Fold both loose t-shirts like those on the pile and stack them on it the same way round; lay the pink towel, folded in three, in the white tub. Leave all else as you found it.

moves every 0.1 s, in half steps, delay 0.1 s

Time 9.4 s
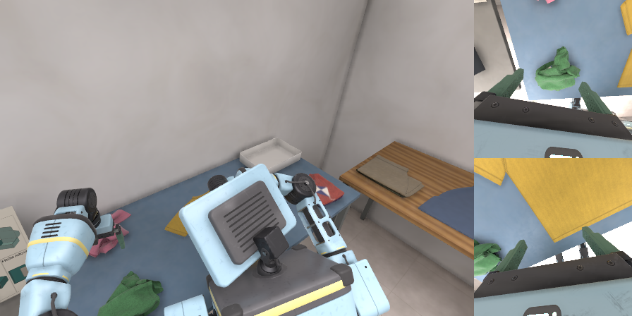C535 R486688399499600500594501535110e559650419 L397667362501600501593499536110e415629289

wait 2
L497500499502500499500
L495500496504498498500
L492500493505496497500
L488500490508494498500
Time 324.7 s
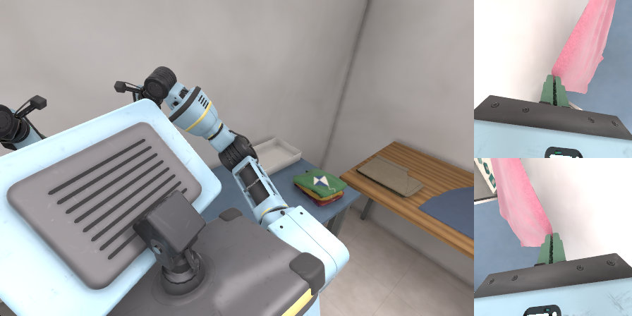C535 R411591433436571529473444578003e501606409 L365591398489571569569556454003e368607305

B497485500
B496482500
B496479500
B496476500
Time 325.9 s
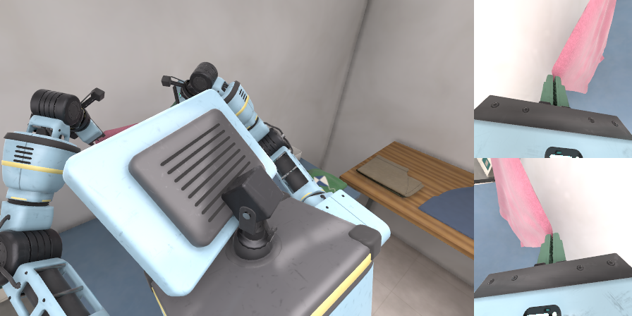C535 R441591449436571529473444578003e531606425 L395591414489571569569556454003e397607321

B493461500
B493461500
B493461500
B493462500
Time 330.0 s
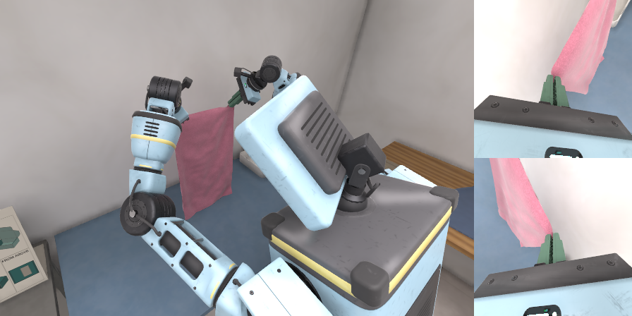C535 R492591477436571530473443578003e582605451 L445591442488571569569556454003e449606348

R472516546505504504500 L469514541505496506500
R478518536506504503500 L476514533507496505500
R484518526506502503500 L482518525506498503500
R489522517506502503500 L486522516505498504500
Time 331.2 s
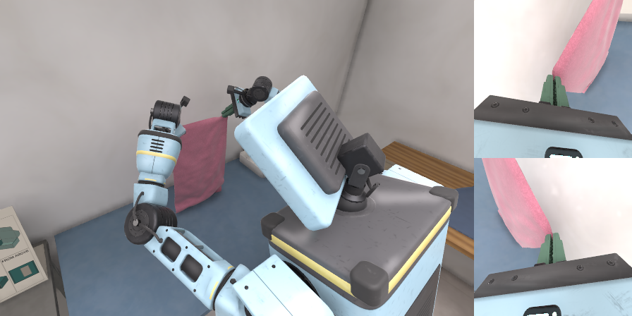C535 R486608487434566536479437575003e583618453 L439608451482565573567563461003e448619348

R538516451495498496500 L538516451495504496500
R541518445495496496500 L541516445495502496500
R544520441494496497500e540518511 L544520441494502497500e480516465
R547526439493496495500 L549526438493504495500e482516465
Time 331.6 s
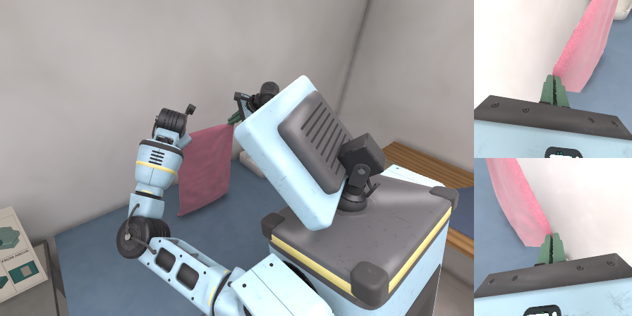C535 R493612477435568533476440576003e589623455 L446612441485568572568560458003e444624342

R550528436492496493500 L552530435490506494500
R551534433491496491500 L551534433489506492500
R551540433491494491500 L551540433489506492500
R547546439490494494500 L547546439492506493500
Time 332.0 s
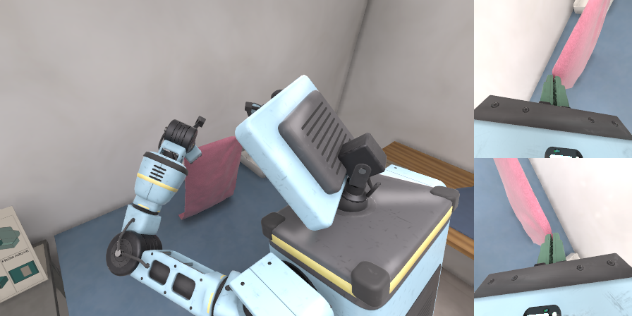C535 R504618463437572527472445579003e598627457 L457618427490572568569555452003e440628334

R544550446490494494500 L543550444492506493500
R539556450491494491500 L541556449489506492500
R536562452491496491500 L538560451489504492500
R535566455492496493500 L535566455490504494500
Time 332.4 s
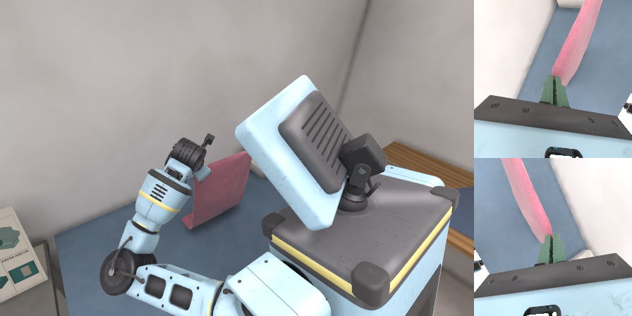C535 R513629451439577520466452581003e605635457 L467629415496577564569548446003e438635327

R533568456493494495500 L533568456493504495500
R532568458493496495500 L532568458493504495500
R531568459492496493500 L531568459492506493500
R530564462492496493500 L529564460492506493500
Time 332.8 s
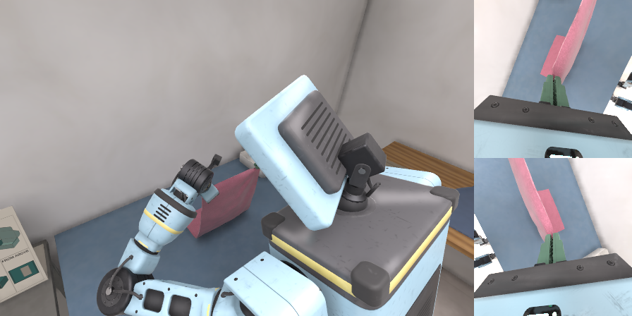C535 R521643441442580514462458582003e612643456 L474643405501580560570542442003e438643320

R530560462493496495500 L529560460493504495500
R530556462493496495500 L530554462493504495500
R530554462493496495500 L530552462493504495500
R528552463493496495500 L530552462493504495500
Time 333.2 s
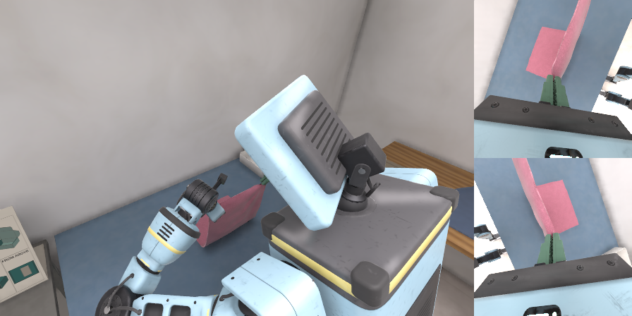C535 R527657433445583508458464583003e619650453 L480656397507583555569536438003e438650312

R526550464493494495500 L528552463493504495500
R527550466495494494500 L526550464493504495500
R526550468495496494500 L525548467493504495500
R525548467493496495500 L525548467493504495500
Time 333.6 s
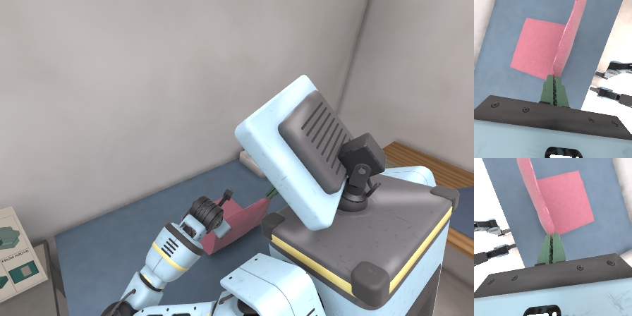C535 R533668425448585502453470583003e625655451 L486668389511585551569530434003e439655305

R524546467493496495500 L526546468493504495500
R525546469493496495500 L524546467493504495500
R524542472493496495500 L521542471493504495500
R515526481495498496500 L513526482
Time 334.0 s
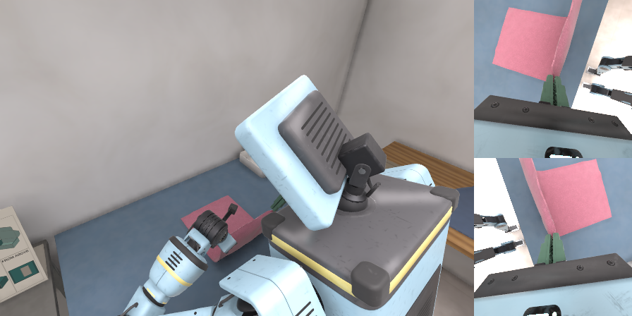C535 R538678418451587496450476583003e631660447 L492678382516587546568524431003e441659298

hold
R500502500
hold
L500500500
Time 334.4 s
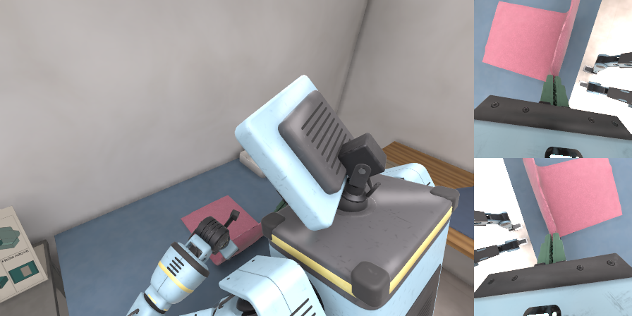C535 R540681416453588494449478583003e633661446 L493681380517588544567522429003e442660296

hold
hold
hold
hold
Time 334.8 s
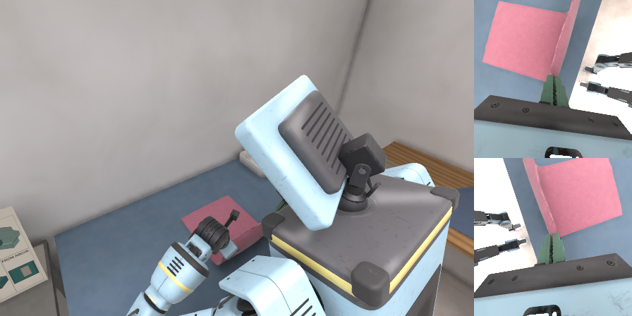C535 R540681416453588494449478583003e633661446 L493681380517588544567522429003e442660296

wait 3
R493506508495498496500 L493506508495504496500
R486512516490494494500 L484512517492506493500
R482514523489492492500 L480516522489506492500
R481514524489494492500 L480516522489506492500
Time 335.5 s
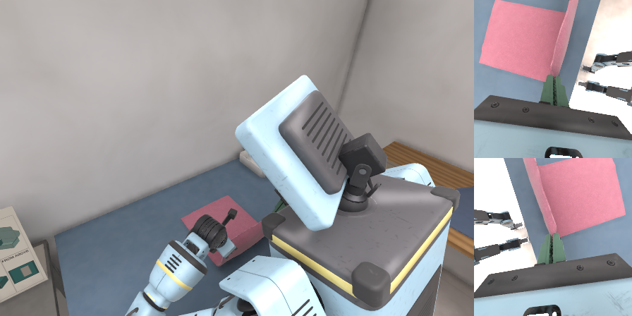C535 R539683417455589490447482583003e632661446 L492683382521589541566518427003e442660297

R481516524488494490500 L480516522488506490500
R482516525488494490500 L476516524488506490500
R478518527488492490500 L474518527486508491500
R475518531486492489500 L473520530486508491500
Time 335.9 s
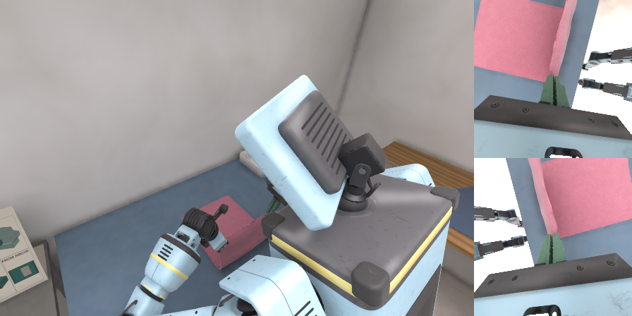C535 R535686423462590480442493581003e628661447 L487686386529590532564507423003e442660301

R474518532486492489500 L471520531486508491500
R475520533487492489500 L471520531486508489500
R475524533487492489500 L471522531486508489500
R475526533486492489500 L470526529486508489500
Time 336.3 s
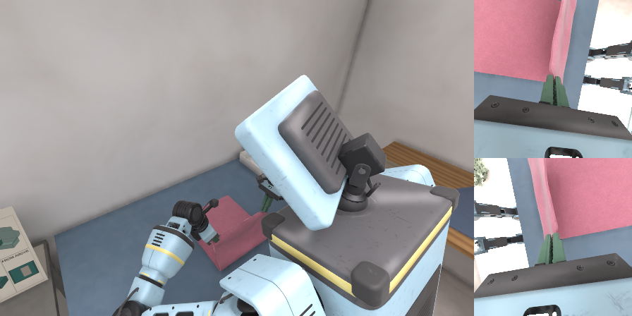C535 R529690430471590469437506577003e620661448 L481690393538590520558494419003e443661309

R475528531487492489500 L470530529486508491500
R477530530487492489500 L472534528486508494500
R477536530489492488500 L474536527486506494500
R477540530489494488500 L474540527485506492500
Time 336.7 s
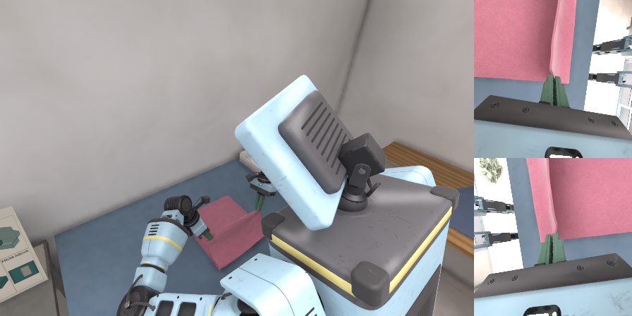C535 R524696436481588458433520572003e609662448 L475697399546589508552481417003e445661319

R480540526490494489500 L477540525486508491500
R484540522490492489500 L480542522487508493500
R487538518489494488500 L484540517486506494500
R489538517489494488500 L487538514486506494500
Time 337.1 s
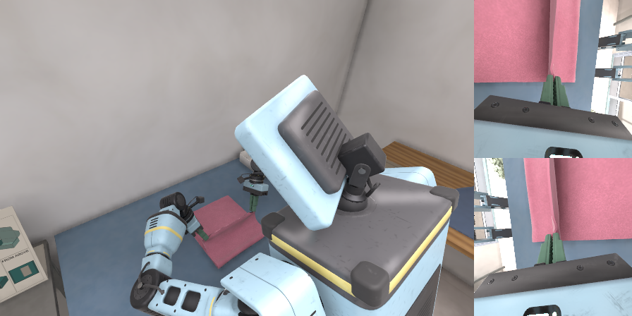C535 R519705442491586449431532566003e598662446 L471705405552585496546468417003e449661330

R489538514492494488500 L489538513487506496500
R492538511492494488500 L488538511485506497500
R494536510491494487500 L491538509484506495500
R496534509492494488500 L494536505487506496500
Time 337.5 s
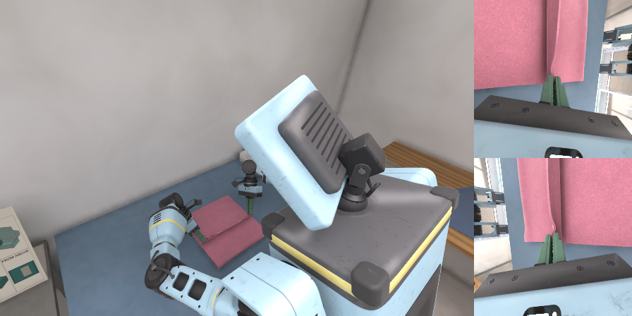C535 R517713445501581442432543559003e585660442 L468713408556581484540457419003e455660341

R498522505495496494500 L495522503492504497500
hold
L500502500
R500500500502500499500
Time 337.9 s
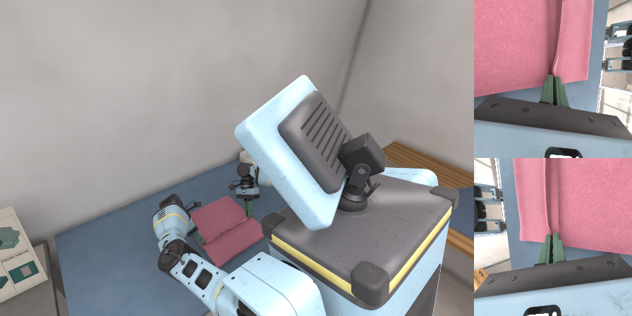C535 R516718446507578438432549555003e576658439 L467718408558578477536451421003e461658350

hold
R501500502502500499509 L498502501500500500509
R499500503 L498500501
R497498504500500500510 L497498504500500500513
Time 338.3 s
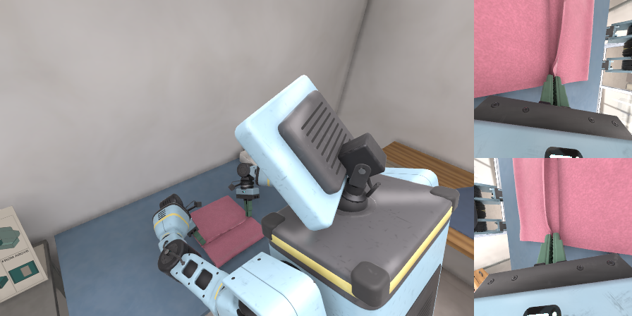C535 R516718446507579439433549555010e576658439 L467718408558578477536451421007e461658350

R494496505 L497496506
R495496507500500500503 L495496507501500502503
R494494510505502502500 L491494509503498505500
R493492513510504502503 L488492511505496509503
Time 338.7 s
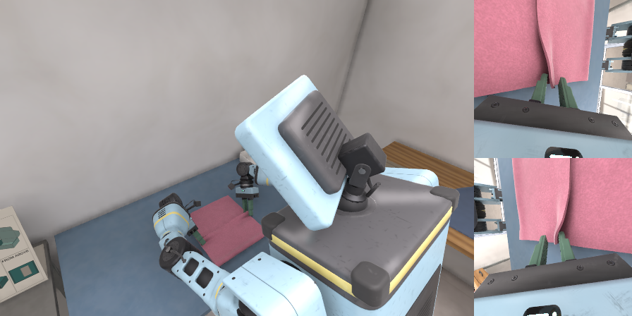C535 R515718447507579439433549555023e574657438 L467718409558579477536451421023e462657351

R493490517513504502500 L485490510507496510500
R491486518513506502500 L484486513506494512500
R490480521517512502500 L483478515508488516500
R488470520522518504504 L484468517510482520504
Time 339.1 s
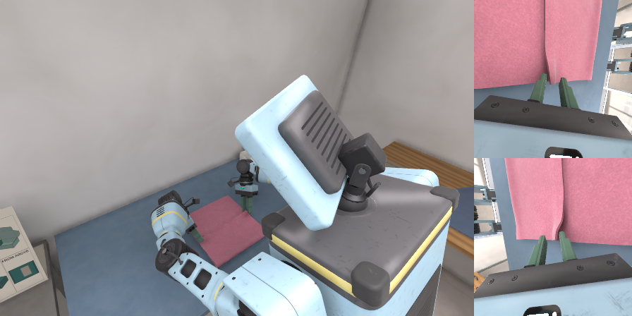C535 R514715450504584445434543562026e577656440 L464716412552584483542457420026e459657349

R488462520522522504500 L484460517510478520500e464490465
R486460521522522504500e535488524 L485460519510478520500
R483468524522522504500 L482466523508478520500
R480476526521524505503 L480476526509476518503
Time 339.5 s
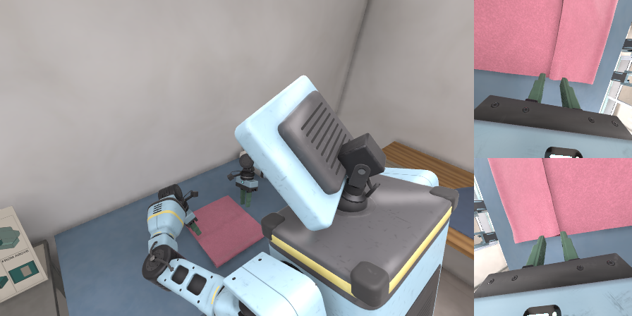C535 R511708455494592460443530577030e585655446 L460708416540592496560471425030e452655342

R477490530514528506500 L477488530509472513500
R476498533510532506500 L475498533508468507500
R473502534507534505500 L473502534507466505500
R470502538505534506500 L470502538507466505500
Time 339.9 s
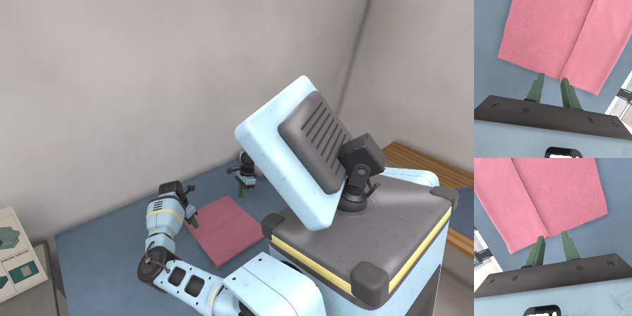C535 R506705461484595474460518590033e587654447 L455705422530595509577482438033e451654341

R468500542505532506500 L469500541509468504500
R467502544507534505503 L467502544509466504503
R463504546508534507500 L464504548507466505500
R462506549508534507500 L461504552507466505500
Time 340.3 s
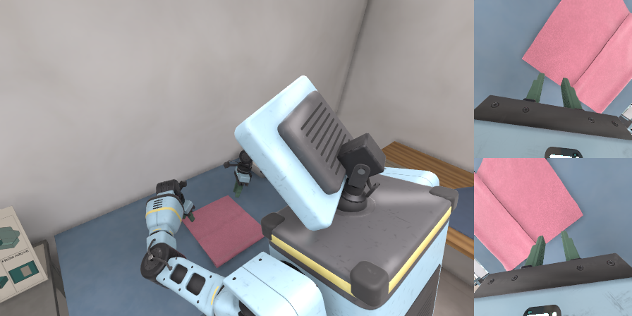C535 R499705470474595483484513598033e583653446 L448705431523595521590487459036e452653344

R460506553508534507500 L458506553508466507500
R464506548507530505500 L463506546507472505500
R478504527 L478504527505484502500
R493500508503504501500
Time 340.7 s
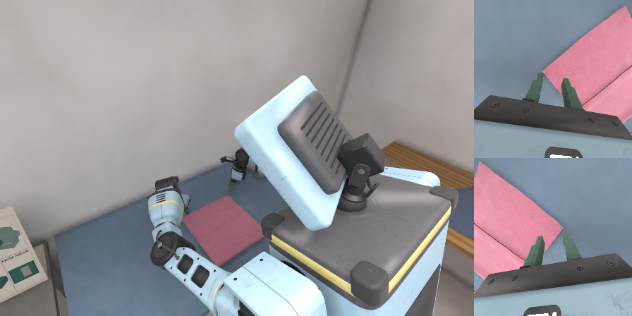C535 R491707481467594495507508599036e575650443 L440706441513595530598492481036e458650352

L500500500501498502500
hold
L500500500
hold
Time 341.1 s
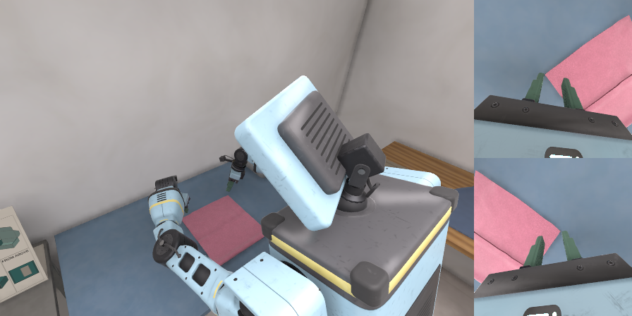C535 R491706482467594497509507599036e574649442 L440707442512594531598493484036e458650352

hold
R500500500
L498500501
hold
hold
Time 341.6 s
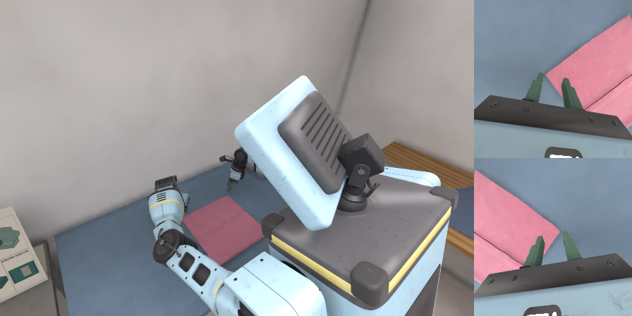C535 R491707482467594497509507599036e574649442 L439707442512594531598493484036e458650353

hold
R497516504500502500500 L499514503
R494532505500504500500 L497530504500498500500
R494540505 L495538503
R496534505500502500500 L494534501500496500500
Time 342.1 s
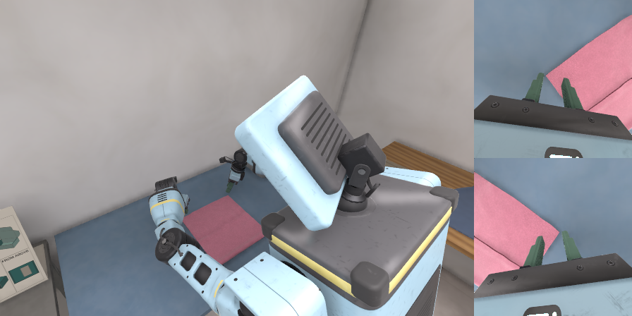C535 R490710482467594497511507599036e572650441 L439710443512594531599493484036e460650354

R496530502500504500500 L498530501
R498528501 L498528501501496502500
R498526501 L498524501
R499522503 L500522500
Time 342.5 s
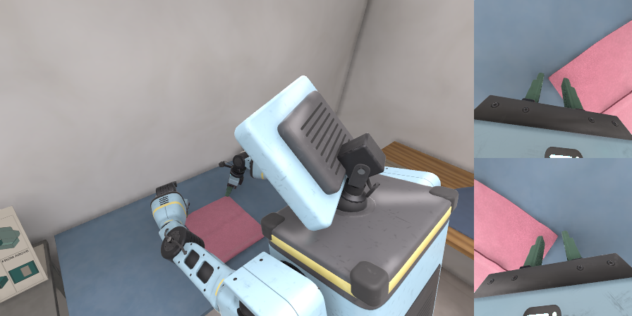C535 R489717483467594497513507599036e566650437 L438716443511594532599493487036e463652356

R498518501 L500518500
R500514500 L500516500
R500508500 L498510501
hold
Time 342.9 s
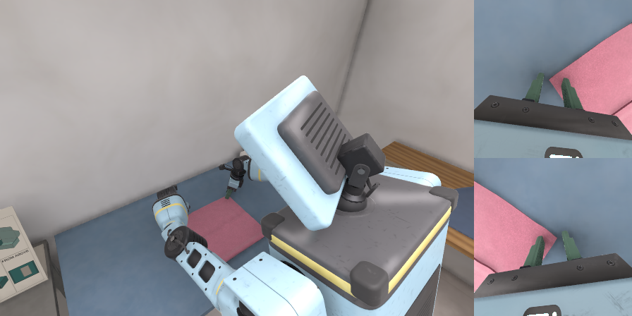C535 R489721483467594497513507599036e561648433 L438721443510594532599493487036e465653357

hold
L499500498
hold
hold
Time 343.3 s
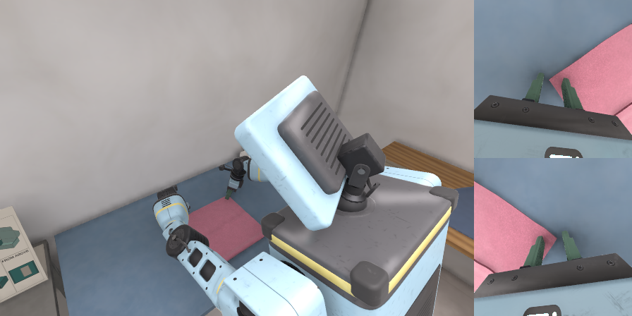C535 R489722483467594498513507599036e560647433 L438721443510594532599493487036e465652358

hold
R499504498e513510507 L503502501
R499506494500500500495e522518511 L506504499500500500494e501498502
R501506493e521518510 L508504498e500498500
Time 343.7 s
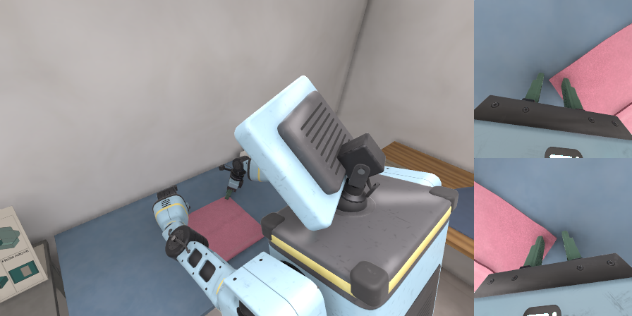C535 R489722483467594498512507599036e561648433 L438721443510594532599493487036e465653358

R501502493500500500490e517514507 L506500499500500500492
R501504493e515514508 L508506498
R499504494500500500492e513510507 L506502499500500500493
R499504494 L507502501
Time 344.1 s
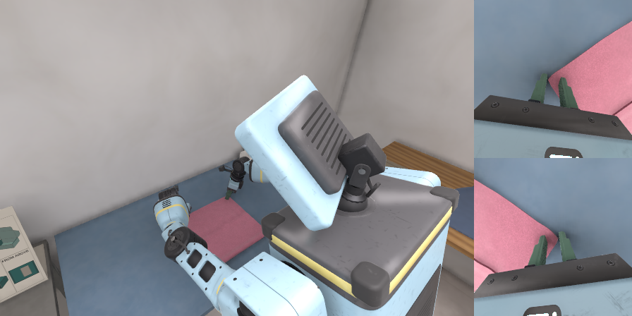C535 R489722481467594498513507599024e565651435 L440722443510594532599493487024e464653357

R500504496500500500495 L506502499500500500494
R501504493 L506502499
R501504493499500498494 L504502500500500500494
R500504496499500498494 L504502500500500500494
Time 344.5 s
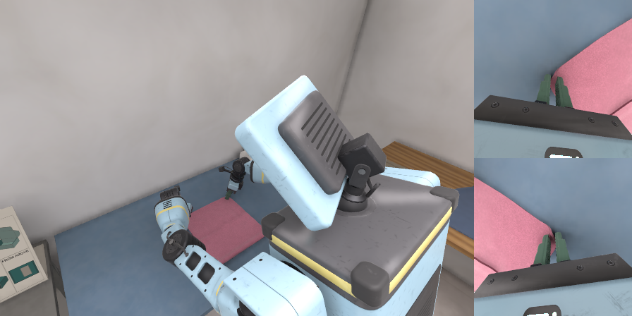C535 R489722480466594498513507599011e568652437 L441721443510594532599493487011e463654355

R499506498
L502504499
hold
hold
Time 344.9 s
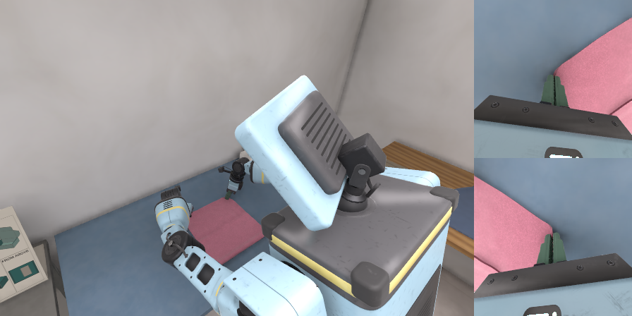C535 R489722479467594498513507599004e567652436 L442721443510594532599494487001e463655354

hold
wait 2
R504490498504494503500 L502488499502508504500
R504474495509488504500 L504474498505514506500
R507464496512484505500 L504464495507516510500
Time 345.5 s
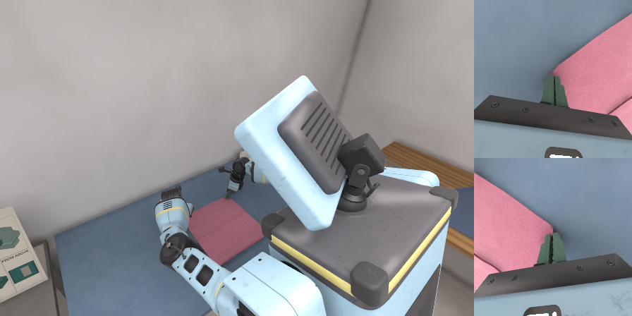C535 R489720479466594499510505599004e570653438 L442720442510594533599496484001e462655353

R505462493512484505500 L506464495507516510500
R506466495512484505500 L505468493506516508500
R504468495509486504500 L504470495506514508500
R504480498505492502500 L504480498505508504500
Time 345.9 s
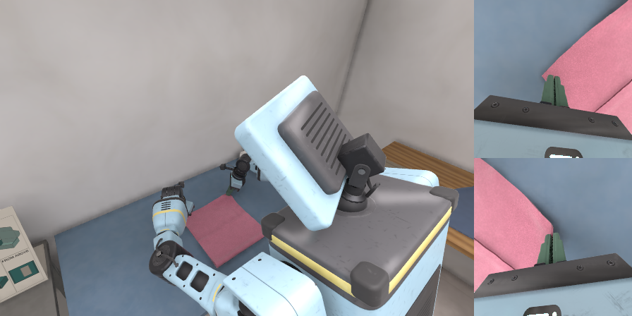C535 R490712478462593503498496600003e580655443 L443712441507593537596504472001e456656347

L502494499
R500500500
hold
L498500501500500500514
L494504505496494497500
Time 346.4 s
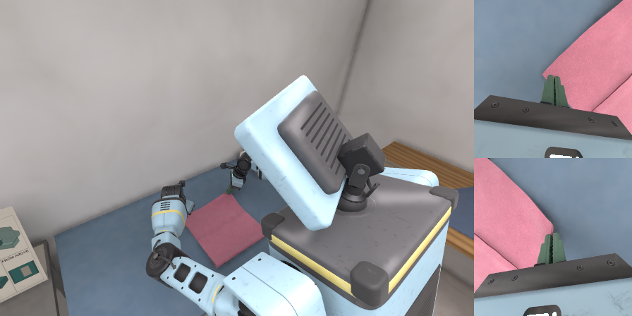C535 R491710478462592504496494600003e582655444 L443710441507592538595505470001e455656345

L487506509492488493520
L486510512489484492500
L487512509489484492516
L492516506489484492500
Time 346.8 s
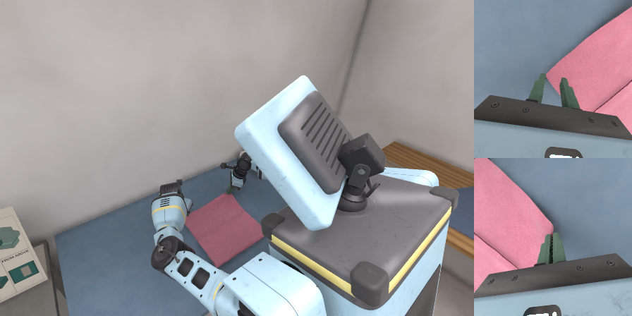C535 R490710478462592503496495600003e582655444 L441712443508594534597500477029e458653350

L493518504491486491500
L496522502493490495500
L498524501497496499500
L500528500
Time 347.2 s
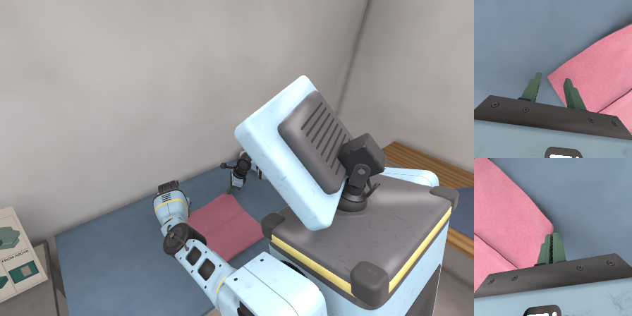C535 R491710478462592503496495600003e582655444 L440716444511595528599493487044e465650359

L499532498
L500520500
L500506500
L500500500
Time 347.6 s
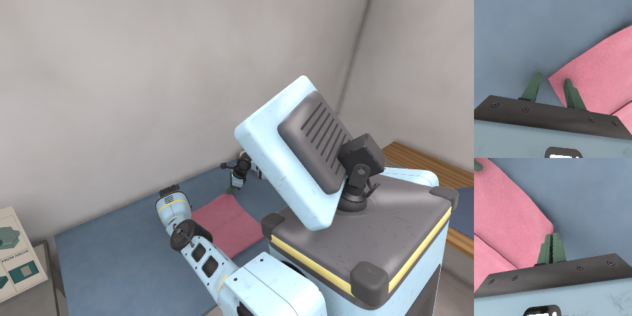C535 R491711478462592503496495600003e582655444 L440721444511595528599493487044e468650362

hold
hold
hold
L503504501
L506506499500500500493
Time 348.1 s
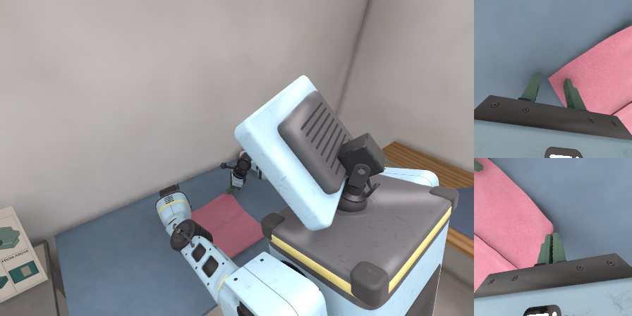C535 R491710478462592503496495600003e582655444 L440721444510595528599493487044e468650361

L509506500
L506504499500500500494
L508502498
L507504496500500500492
